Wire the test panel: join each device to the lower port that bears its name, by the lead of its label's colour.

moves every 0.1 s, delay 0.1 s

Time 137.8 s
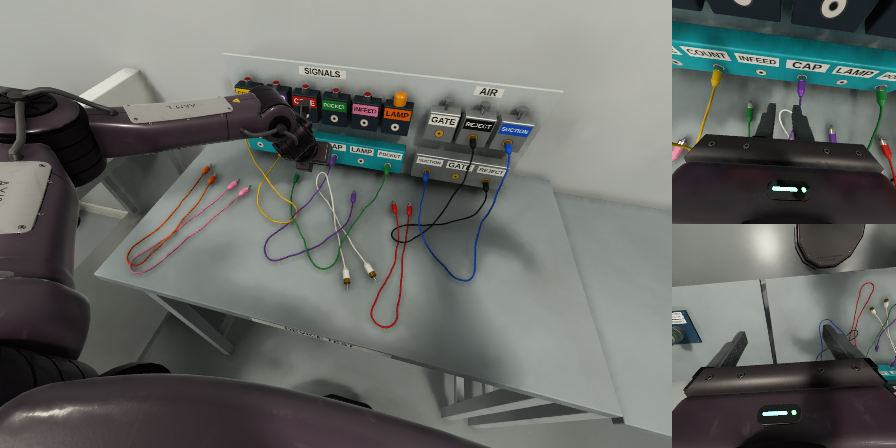C553 R612552276499600500403499524110e595488202 L483622396513576563598500479023e411547312 E514552

L464506485499497500500e475500484
L471513493500497500500
L483516501
L495514507
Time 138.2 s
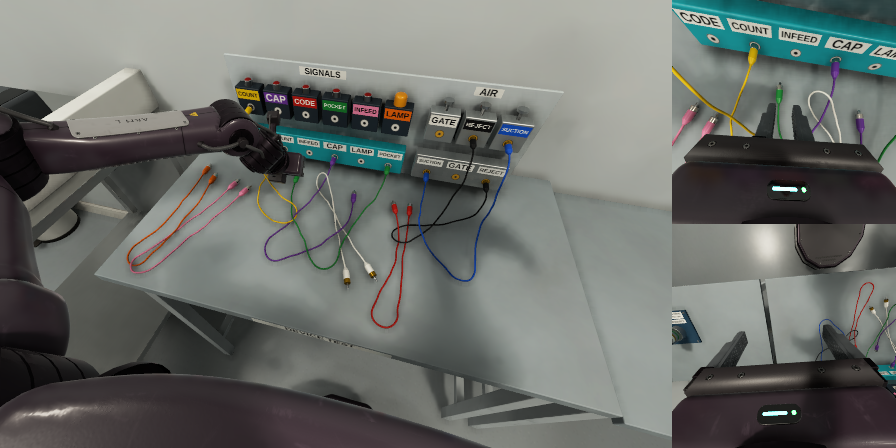C553 R612552276499600500403499523110e596488202 L470625391511577563599500484023e403548307 E514552

L500508506
hold
hold
hold
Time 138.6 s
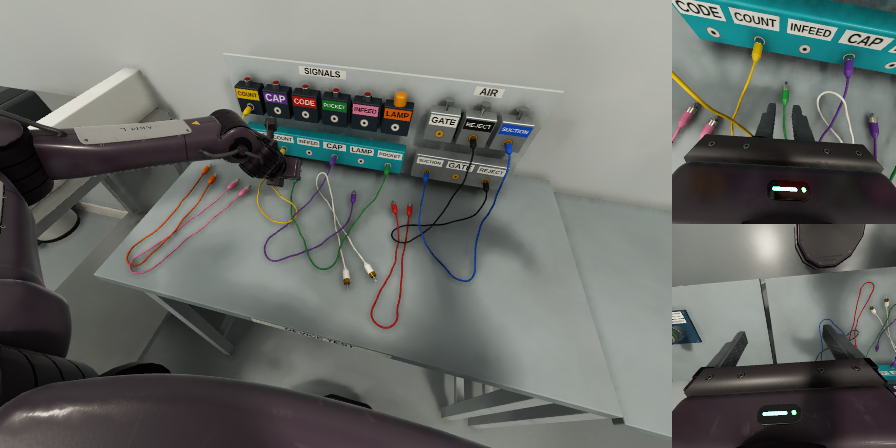C553 R612553276499600500403499523110e595488202 L468630393510577563599500484023e403549307 E514552

hold
hold
L502506505
L503514511
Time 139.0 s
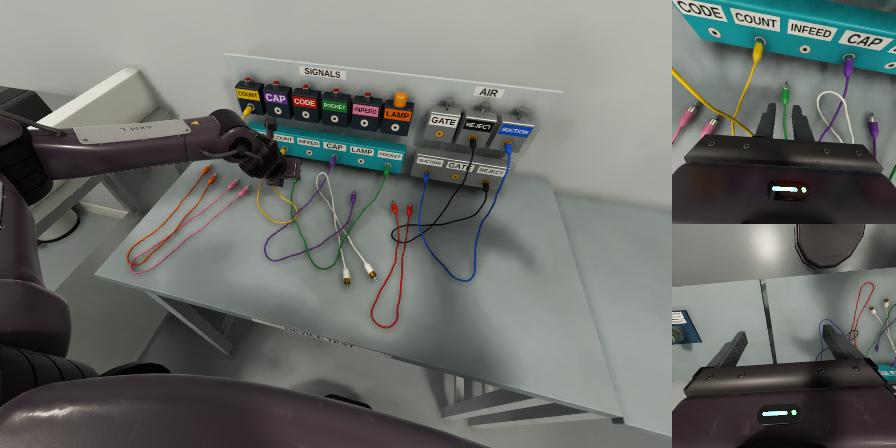C553 R612552276499600500403499524110e595488202 L469629393510577564599500484023e404549307 E514552

L504519516
L504521518
L503518515
L503513510
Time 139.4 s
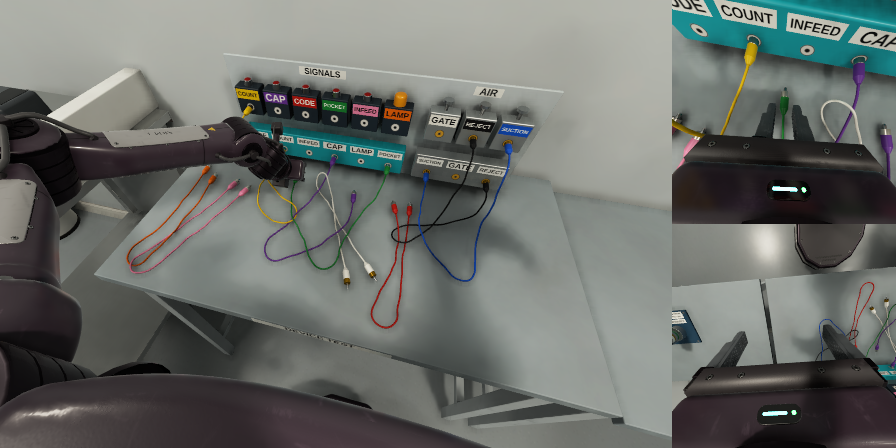C553 R612552276499600500403499524110e595488202 L470639401510577563599500484023e411554312 E514552

L502510508
L500508506
L500504503
hold
